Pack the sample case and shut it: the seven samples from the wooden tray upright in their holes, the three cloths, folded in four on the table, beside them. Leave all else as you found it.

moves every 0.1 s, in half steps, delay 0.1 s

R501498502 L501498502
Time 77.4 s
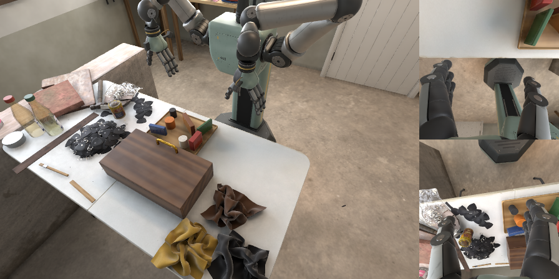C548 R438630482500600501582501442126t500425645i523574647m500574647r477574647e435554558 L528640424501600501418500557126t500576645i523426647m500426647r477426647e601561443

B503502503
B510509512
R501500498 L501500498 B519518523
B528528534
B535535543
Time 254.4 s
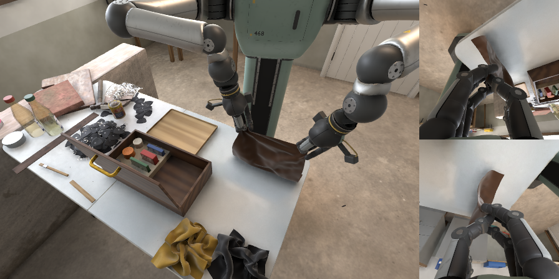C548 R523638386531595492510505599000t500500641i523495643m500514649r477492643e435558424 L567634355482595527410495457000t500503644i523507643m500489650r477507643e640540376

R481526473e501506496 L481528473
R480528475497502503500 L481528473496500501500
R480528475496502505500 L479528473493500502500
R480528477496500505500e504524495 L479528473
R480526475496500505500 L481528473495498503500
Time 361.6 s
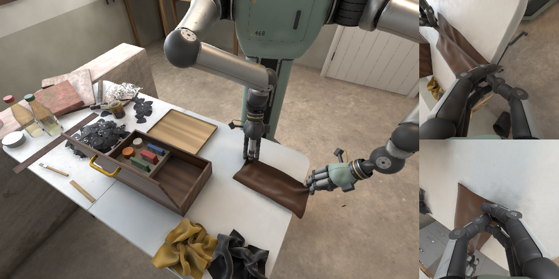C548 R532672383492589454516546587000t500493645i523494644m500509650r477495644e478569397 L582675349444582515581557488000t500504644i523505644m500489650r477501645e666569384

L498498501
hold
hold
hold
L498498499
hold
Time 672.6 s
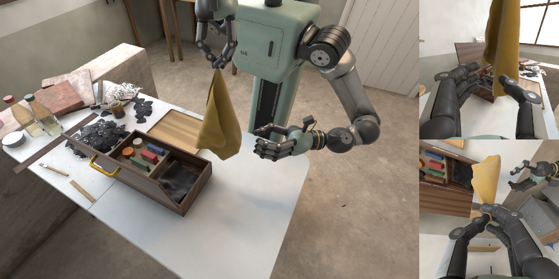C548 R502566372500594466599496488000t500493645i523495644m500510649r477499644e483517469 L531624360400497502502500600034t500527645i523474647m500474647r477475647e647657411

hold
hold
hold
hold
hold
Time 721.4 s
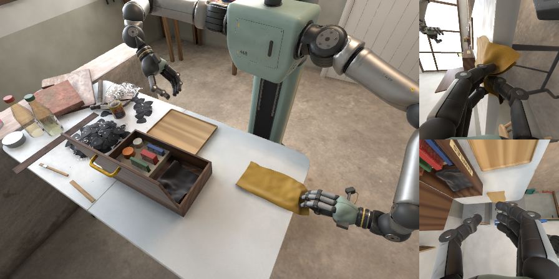C548 R460621420553567447566507574026t500477645i523521647m500521647r477522646e423579536 L576679339420529552525596485000t500507646i523504644m500491649r477503645e647606365

L496466505498512487500
L494466505496512486500
L494466505496510486500e489474488
L496464505493510483500e497466495
L496464505489508480500e506468502
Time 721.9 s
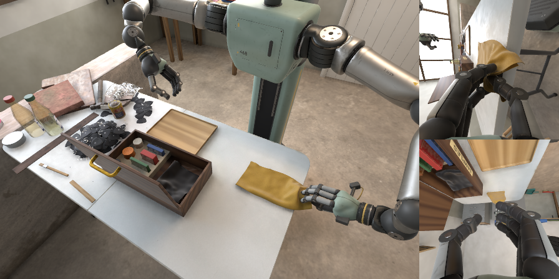C548 R460621419553567447566507574026t500477645i523521647m500521647r477522646e423579536 L574671339429540558536591480000t500507646i523504644m500491649r477504644e644599362

L496464505487506479500e509476505
L497464503485506479500e507474504
L497466503487506479500e502474501
L495466503487506479500e499476496
L497466503487506479500e497478495
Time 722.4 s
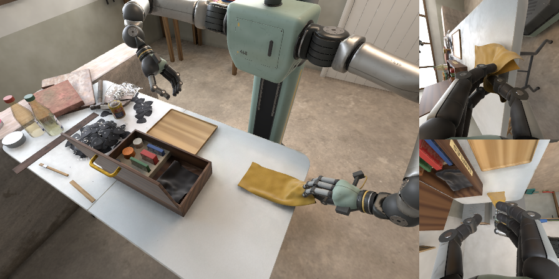C548 R460621420553567447566507575026t500477645i523521647m500521647r477522646e423579536 L574662340443559557550580467000t500507645i523504644m500491649r477504644e646591363

L496466505487506479500e493476496
L496468505484502478500e501476502
L496468505481500480500e508474507
L496466507481498480500e508474507
L495466509483498480500e503466505
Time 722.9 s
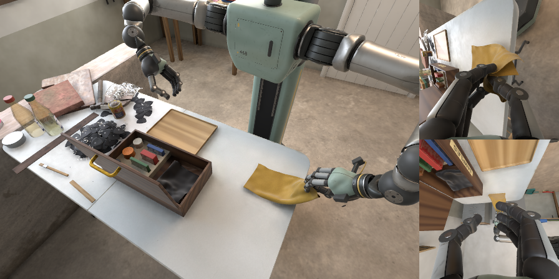C548 R460621419553567447566507575026t500477645i523521647m500521647r477522646e423579536 L573654340458577548564563455000t500506645i523504644m500491649r477504644e647585364

L493468508483498480500e501460504
L492468506481496480500e497460503
L494472506484498483500e494468500
L498480506489498488500e494476500
L499490502e498482501
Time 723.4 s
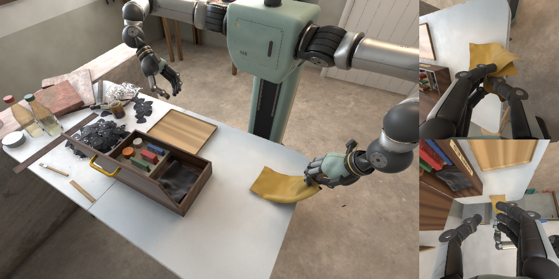C548 R460621420553567447566507574026t500477645i523521647m500521647r477522646e423579536 L572647341472590534574543449000t500506645i523504644m500491649r477504644e647576365

Lm500514494e496492499
hold
hold
hold
hold
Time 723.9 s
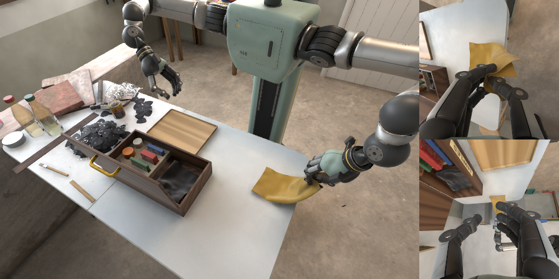C548 R460621419553567447566507574026t500477645i523521647m500521647r477522646e423579536 L572646341474591532576540448000t500506645i523504644m500491649r477504644e647575365

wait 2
L496500505495500496500
L491500510490500493500
L485502514485502489500
L482506518479502485500
L480508519478500483500
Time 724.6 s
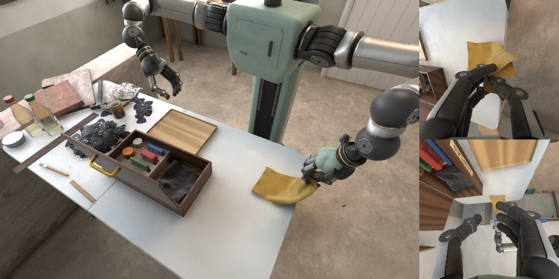C548 R460621420553567447566507574026t500477645i523521647m500521647r477522646e423579536 L570646342479594526577532445000t500506645i523504644m500491650r477504644e646573365

L480508517478500483500
L480510517479500485500
L480512517479500485500
L480512517480500483500
L480514517481500480500
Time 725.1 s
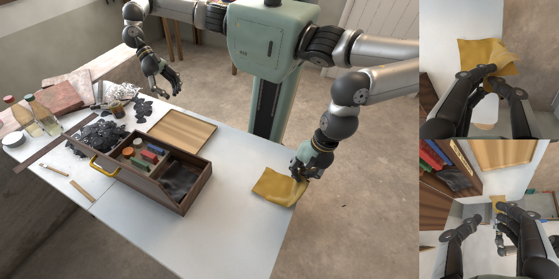C548 R460621420553567447566507574026t500477645i523521647m500521647r477522646e423579536 L565649346494600506580509441000t500506645i523504644m500490650r477504644e639566362

L480516519483500480500e419452484
L478516516483500480500
R501498502 L478516516484500478500
L480518517484498478500
L480518517483498480500e392468497
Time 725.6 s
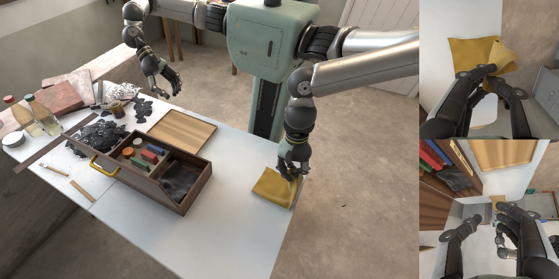C548 R460621420553567447566507574026t500477645i523521647m500521647r477522646e423579536 L559654350514598490579483441000t500505645i523504644m500490650r477504644e617555357

L481518515485498481500e385466507
L481520515485500479500e382476510
L480522517483500480500e380486518
L481520515485498481500e384490525
L481520515487498481500e392500524
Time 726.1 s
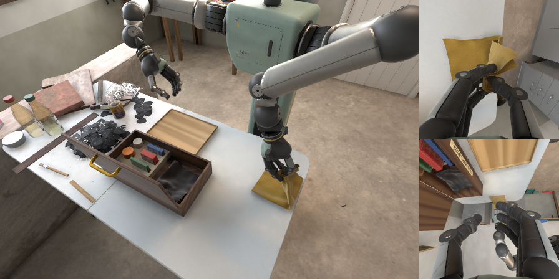C548 R459621420553567447566507574026t500477645i523521647m500521647r477522646e423579536 L554659353533591475574459447000t500505645i523504644m500490650r477504644e586548359

L481520513488500484500e408514520
L483522514490500486500e412514528
L483522514490498486500e412510536
L483520514490498486500e416518535
L483522514490498486500e424530529
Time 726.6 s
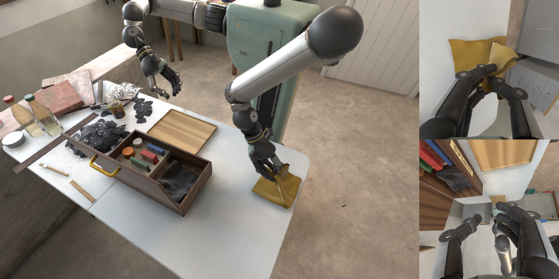C548 R459621420553567447566507574026t500477645i523521647m500521647r477522646e423579536 L548665357547581466566442453000t500505645i523504644m500490650r477504644e559550367

L486522512490498484500e424530538
L484522510490500484500e423528548
L484522512491500487500e432532544
L489518509493498489500
L494512506494498492500
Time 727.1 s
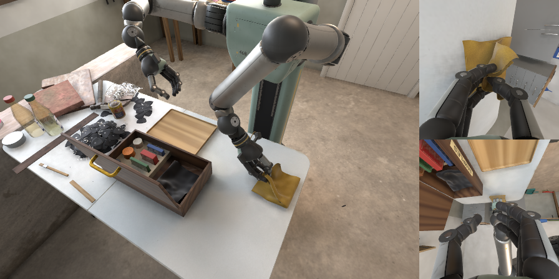C548 R459621420553566447566507574026t500477645i523521647m500521647r477522646e423579536 L543671360558571459558429460000t500505645i523504644m500490650r477504644e539557377

L499506504
L502502501
hold
hold
hold
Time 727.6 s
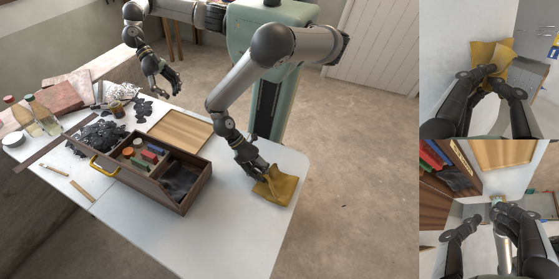C548 R459621420553566447566507574026t500477645i523521647m500521647r477522646e423579536 L542673360561567458555426462000t500505645i523504644m500490650r477504644e535561379

hold
hold
L502498499
hold
L502500499
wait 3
Lt500497497i500494501m500508495r500494501
Lt500512500i500486502m500494497r500485502
Lt500521500i500473502m500488497r500472502
